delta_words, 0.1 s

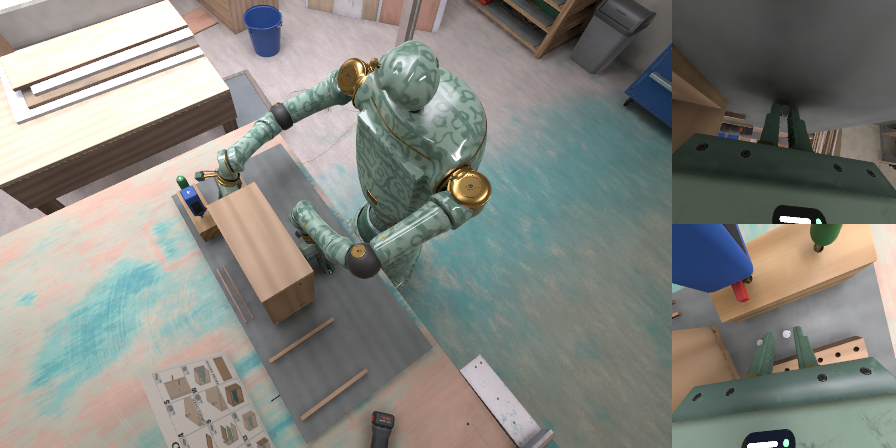R -346 1103 630, -31 94 -15, -44 0 90, 27. L 20 1154 410, 39 70 -59, 83 1 56, 12. Base. Camera 1183, 3 89 45, 100 -4 0

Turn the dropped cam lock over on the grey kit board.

R right 0 L left 1 down 3 away 1 tipaway 0 close 12 B500500500
